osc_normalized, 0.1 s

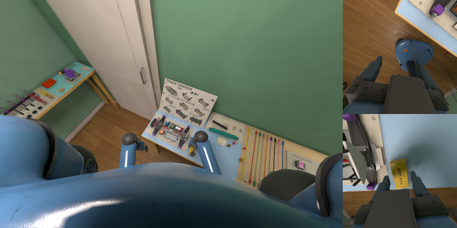R 320 -137 875, 0 0 -100, -21 -98 0, 59. L 256 250 904, 0 0 -100, 0 -100 0, 94. Base. Camera 97 7 1727, 49 5 -87, 11 -99 0

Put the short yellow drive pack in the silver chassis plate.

[0.001, -0.001, -0.004, 0.003, 0.004, -0.009, -0.25, 0.000, 0.000, 0.000, 0.000, 0.000, 0.000, -1.00, 0.000, 0.000, 0.000]
